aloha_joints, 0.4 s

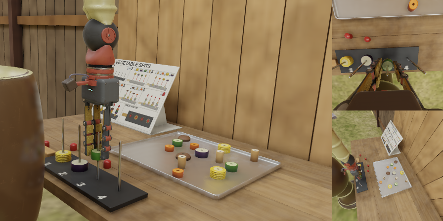R joints 14 6 54 116 -4 4 -9, 330 -76 96, -1 0 -100, -1 -100 0, 36. Torso joints 375. Base. Camera -137 -728 372, 72 66 -21, 69 -73 5
[0.247, 0.107, 0.940, 2.026, -0.069, 0.073, -0.164, 0.27, 0.375, 0.000, 0.000, 0.000]

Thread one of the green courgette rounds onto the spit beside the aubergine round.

[0.248, 0.113, 1.156, 1.843, -0.154, 0.027, -0.080, 0.20, 0.375, 0.000, 0.000, 0.000]
